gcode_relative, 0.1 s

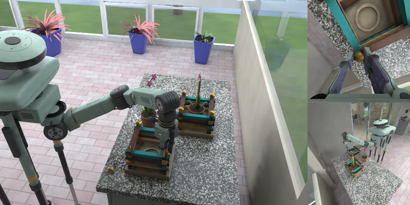R 778 -137 158, -1 0 -100, 49 87 0, 24. Base. Camera 854 -908 967, -13 80 -59, 99 16 0

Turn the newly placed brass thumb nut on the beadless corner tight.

G91 G1 X-0.4 Y0.2 Z0.0 A0.0 B0.0 C0.0 S18.6
